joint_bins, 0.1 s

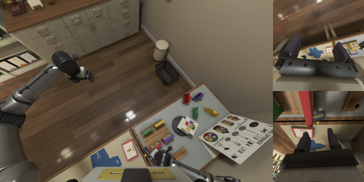R joints -23 38 -62 124 5 -76 116, 28 -127 171, -11 13 -99, -75 -66 0, 50. L joints 52 55 -56 106 70 -97 43, 494 325 443, 0 0 -100, 0 -100 0, 94. Torso joints 671. Base. Camera 215 0 984, 35 0 -94, 0 -100 0

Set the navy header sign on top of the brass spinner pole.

129 120 125 114 126 135 127 135 128 128 128 128 128 128 128 255 128 128 128 128
